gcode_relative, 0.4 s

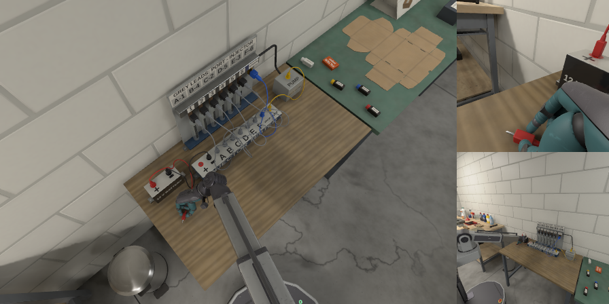R 685 92 799, -37 37 -85, 69 73 1, 0, tips 16 35 120, 16 62 122, 6 35 85, -9 31 77, -18 32 69. Base. Camera 362 40 1949, 38 -20 -90, -50 -87 -2

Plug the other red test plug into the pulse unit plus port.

G91 G1 X0.2 Y-0.2 Z-2.2 A0.0 B0.0 C0.0 S7.6
M100 (thumb) -0.6 2.7 0.8
M100 (index) -0.3 -2.0 0.2
